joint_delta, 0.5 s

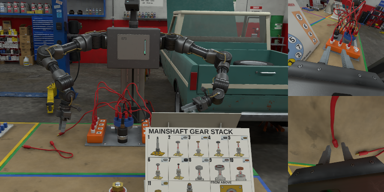R joints 76 49 -113 96 -60 -24 -164, 474 -422 40, 10 -18 -98, 87 49 0, 34. L joints 62 61 -94 83 -14 49 -132, 527 291 184, 15 -94 -32, -99 -15 0, 34. Torso joints 922. Base. Camera 2130 -23 697, -96 5 -26, 4 100 2

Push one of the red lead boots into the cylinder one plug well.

R480492497478523496485500 B500500500
